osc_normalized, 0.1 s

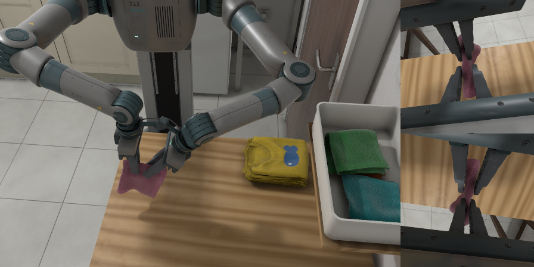R 618 -25 188, -1 -3 -100, 100 -7 0, 9. L 620 15 180, -4 -63 -77, -100 7 0, 23. Base. Camera 1388 198 1184, -68 -2 -74, -2 100 -1

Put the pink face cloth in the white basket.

[0.000, 0.000, 0.000, 0.000, 0.000, 0.000, 0.92, 0.000, 0.000, 0.000, 0.000, 0.000, 0.000, 0.64, 0.000, 0.000, 0.000]
